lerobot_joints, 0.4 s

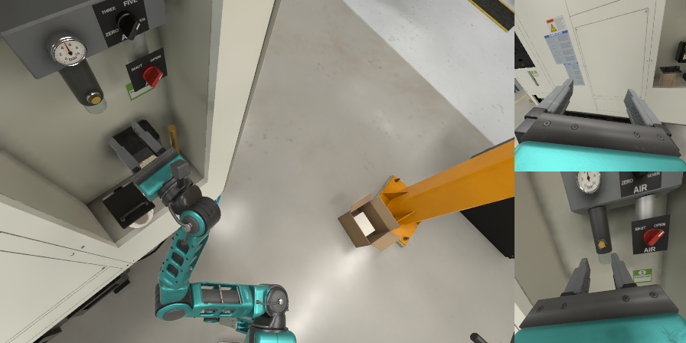R joints 112 -2 33 85 137 74 -35, 438 -518 1516, 76 -64 11, -65 -76 0, 40. L joints 0 74 80 140 -72 73 7, 273 281 1291, 89 -45 -7, -45 -82 -36, 94. Torso joints 152. Camera 268 -272 2033, -16 -37 -92, -98 -6 19
{"right_j1.pos": 112.0, "right_j2.pos": -2.1, "right_j3.pos": 33.4, "right_j4.pos": 85.5, "right_j5.pos": 136.7, "right_j6.pos": 74.2, "right_j7.pos": -35.3, "right_grip.pos": 42, "left_j1.pos": 0.5, "left_j2.pos": 73.6, "left_j3.pos": 79.9, "left_j4.pos": 140.1, "left_j5.pos": -71.9, "left_j6.pos": 73.2, "left_j7.pos": 6.9, "left_grip.pos": 100, "t1.pos": 152.0}

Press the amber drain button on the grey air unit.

{"right_j1.pos": 108.4, "right_j2.pos": -8.9, "right_j3.pos": 30.2, "right_j4.pos": 101.6, "right_j5.pos": 133.5, "right_j6.pos": 83.1, "right_j7.pos": -40.1, "right_grip.pos": 99, "left_j1.pos": 0.5, "left_j2.pos": 73.6, "left_j3.pos": 79.9, "left_j4.pos": 140.1, "left_j5.pos": -71.8, "left_j6.pos": 73.2, "left_j7.pos": 6.9, "left_grip.pos": 100, "t1.pos": 152.0}
